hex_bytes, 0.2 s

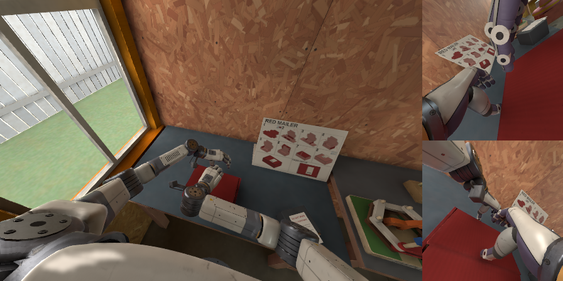R -3 609 330, 15 94 31, 41 -34 85, 78, tips 15 0 124, 21 93 125, 4 93 125, -13 94 122, -28 95 107. L 62 676 444, 37 93 -7, -93 37 -4, 52, tips 15 -13 124, 21 -80 126, 4 -80 125, -13 -81 122, -27 -83 109. Camera 748, 0 72 70, 100 0 0

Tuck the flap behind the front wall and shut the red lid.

7F581679F91A80C7C92DE80D7FF80E80080080080080080080080080080080080080080080080080080073B800800800800800800800800800800800800800800800
